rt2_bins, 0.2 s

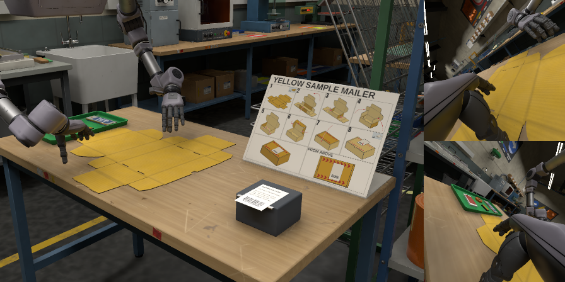R 86 -58 852, -18 25 -95, -55 78 31, 96, tips 15 -12 123, 26 105 124, 5 106 125, -16 106 122, -40 102 103. L 167 288 852, 22 -22 -95, -67 68 -31, 96, tips 15 12 123, 26 -105 124, 5 -106 125, -16 -106 122, -40 -102 103. Base. Camera 1286 -744 1342, -62 71 -33, 75 66 0

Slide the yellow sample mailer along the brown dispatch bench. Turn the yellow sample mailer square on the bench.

0 128 128 122 128 128 128 0 128 128 128 128 128 128 128 128 128 128 128 128 128 128 128 128 128 122 128 128 128 0 128 128 128 128 128 128 128 128 128 128 128 128 128 128 128 128 128 128
